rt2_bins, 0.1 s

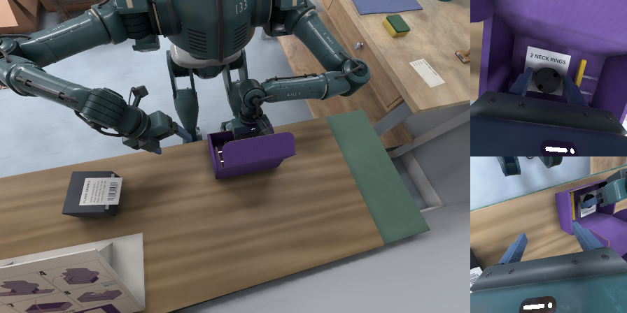R 399 -192 917, 1 43 -90, 2 90 43, 90. L 416 41 807, 37 -1 -93, -3 -100 0, 62. Base. Camera 684 -130 1463, -35 17 -92, 25 97 8

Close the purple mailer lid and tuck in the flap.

0 128 128 128 128 128 128 46 128 128 128 128 128 128 106 128 128 128
